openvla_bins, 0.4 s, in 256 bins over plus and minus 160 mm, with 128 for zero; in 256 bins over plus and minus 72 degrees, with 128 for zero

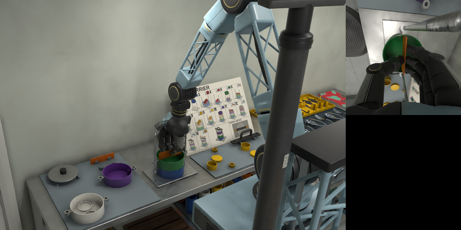R -5 144 1607, -15 85 51, -53 -50 68, 0, tips 0 -8 173, 30 13 178, 0 13 178, -30 13 178. Base. Camera 972, 2 -89 -45

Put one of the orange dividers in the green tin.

128 132 130 136 128 129 0 128 128 128 128 128 128 128 128 128 128 128 128 128 128 128
